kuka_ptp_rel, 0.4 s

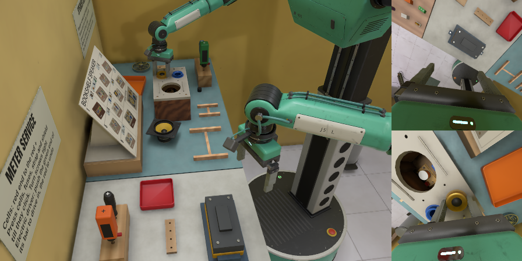R joints 3 56 -17 85 56 -76 141, 463 -557 149, 1 1 -100, 70 -72 0, 50. L joints 54 52 -64 105 68 -92 48, 550 290 333, 0 0 -100, 0 -100 0, 110. Torso joints 928. Base. Camera 938 737 963, -34 -68 -65, -89 46 -1

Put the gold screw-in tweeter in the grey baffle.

R: PTP_REL {A1 -0.02, A2 -0.09, A3 0.02, A4 -0.16, A5 -0.04, A6 0.09, A7 0.20}
R: GRIP(62.9)
